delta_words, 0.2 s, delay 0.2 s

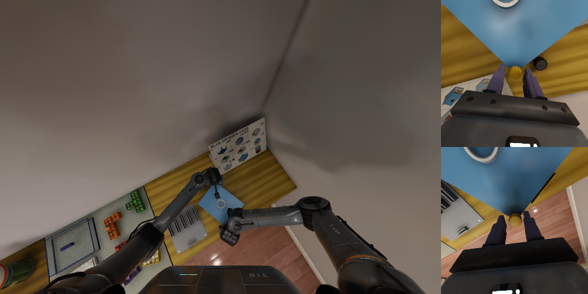R 40 929 -116, 0 100 1, 99 0 13, 38. L -34 928 126, 0 100 -1, -100 0 -3, 40. Base. Head 0 69. Camera 1846, 0 93 36, 100 0 0

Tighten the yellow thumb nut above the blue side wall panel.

R left 1 tipnear 1 ccw 16 close 38 L near 1 ccw 16 tipleft 1 close 40 B500500500
